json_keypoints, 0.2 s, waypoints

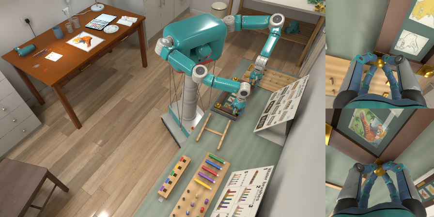R 553 9 56, 0 -1 -100, 94 33 0, 18, tips 0 -16 122, 16 0 123, 0 15 123, -15 0 123. L 401 294 56, -1 0 -100, 0 -100 0, 18, tips 0 15 123, 17 0 123, 0 -16 123, -15 0 123. Base. Camera 1181 -839 1246, -58 27 -77, 47 88 -4
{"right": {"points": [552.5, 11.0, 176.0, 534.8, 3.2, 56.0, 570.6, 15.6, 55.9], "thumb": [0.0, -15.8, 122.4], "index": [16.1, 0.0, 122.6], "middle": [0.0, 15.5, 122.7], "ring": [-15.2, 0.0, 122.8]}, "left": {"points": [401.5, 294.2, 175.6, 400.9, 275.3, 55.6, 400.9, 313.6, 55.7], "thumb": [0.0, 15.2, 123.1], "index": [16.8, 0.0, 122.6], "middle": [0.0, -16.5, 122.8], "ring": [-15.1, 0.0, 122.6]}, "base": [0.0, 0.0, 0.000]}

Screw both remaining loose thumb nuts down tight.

{"right": {"points": [551.4, 11.4, 176.3, 540.5, 12.5, 56.3, 563.2, 8.3, 56.4], "thumb": [0.0, -5.8, 117.3], "index": [1.1, 0.0, 115.3], "middle": [1.0, 0.5, 115.2], "ring": [0.3, 0.0, 114.4]}, "left": {"points": [402.0, 295.5, 175.2, 396.5, 285.1, 55.2, 408.1, 305.6, 55.2], "thumb": [0.0, 4.2, 118.1], "index": [0.3, 0.0, 114.2], "middle": [2.0, 0.5, 114.8], "ring": [0.2, 0.0, 114.6]}, "base": [-0.1, 0.0, 0.000]}
